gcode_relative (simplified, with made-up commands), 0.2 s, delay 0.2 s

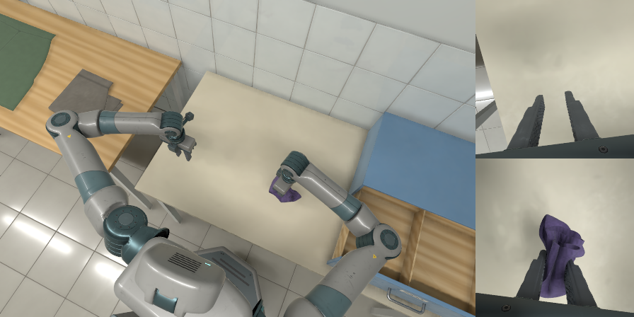R 528 -29 112, 0 0 -100, -100 9 0, 28. L 420 386 112, 0 0 -100, 16 -99 0, 36. Base. Camera 121 -89 1264, 33 23 -92, 57 -82 0

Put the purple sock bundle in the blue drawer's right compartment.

T1 G91 G1 X7.3 Y-45.4 Z22.6 A0.0 B0.0 C1.3 S26.9
